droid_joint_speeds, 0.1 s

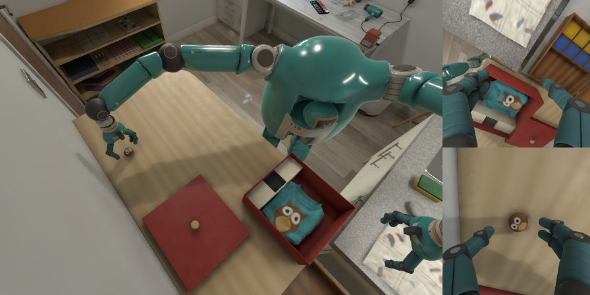R joints 67 93 -83 49 -63 75 -16, 380 -714 42, 5 1 -100, -96 27 -5, 75, tips 0 -47 146, 12 45 146, -12 45 146. L joints 117 55 -97 73 -63 90 32, 535 198 213, -1 1 -100, 99 -13 -1, 91, tips 0 55 145, 12 -53 147, -12 -53 147. Torso joints 485. Base. Camera 692 -230 799, -48 -11 -87, -24 97 1

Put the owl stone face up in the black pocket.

[-0.08, -0.04, 0.00, -0.06, 0.05, -0.06, -0.06, 0.40, 0.000, 0.000, 0.000, 0.000, 0.000, 0.000, 0.000, 0.000, 0.000, 0.00, 0.01, 0.00, 0.02, 0.00, 0.00, 0.01, 0.28, 0.000, 0.000, 0.000, 0.000, 0.000, 0.000, 0.000, 0.000, 0.000, 0.000, 0.000, 0.000, 0.00]
